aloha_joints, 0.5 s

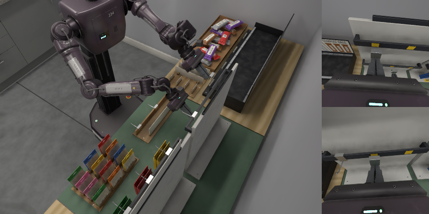R joints 49 11 -46 74 -19 -56 -123, 740 -4 201, 78 14 -60, 18 -98 0, 3. L joints 62 8 -24 80 -67 -86 -84, 718 112 375, 78 14 -61, 18 -98 0, 3. Torso joints 757. Base. Camera 1084 -568 1153, -41 42 -81, 72 69 0
[1.077, 0.139, -0.424, 1.396, -1.166, -1.503, -1.473, 0.02, 0.861, 0.189, -0.804, 1.289, -0.336, -0.978, -2.139, 0.02, 0.757, 0.000, 0.000, 0.000]

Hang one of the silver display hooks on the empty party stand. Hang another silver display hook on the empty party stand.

[1.165, 0.159, -0.452, 1.308, -1.139, -1.446, -1.495, 0.00, 0.916, 0.143, -0.803, 1.190, -0.335, -0.949, -2.152, 0.00, 0.757, 0.000, 0.000, 0.000]
